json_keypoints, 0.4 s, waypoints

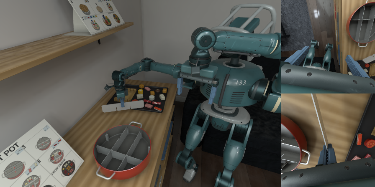R 363 -523 140, -1 1 -100, -69 -72 0, 2. L 413 -52 402, 0 0 -100, 0 -100 0, 110. Base. Camera 919 112 725, -65 -56 -52, -62 78 -6
{"right": {"points": [363.9, -524.2, 259.6, 370.8, -515.5, 139.6, 355.6, -531.3, 139.6]}, "left": {"points": [413.3, -52.1, 521.9, 413.4, -117.0, 401.9, 413.4, 13.0, 402.0]}, "base": [0.0, 0.0, 0.000]}

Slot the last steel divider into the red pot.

{"right": {"points": [443.2, -469.2, 256.1, 451.9, -465.1, 136.0, 433.9, -474.0, 136.1]}, "left": {"points": [413.3, -51.7, 521.9, 413.4, -116.7, 401.9, 413.4, 13.3, 401.9]}}
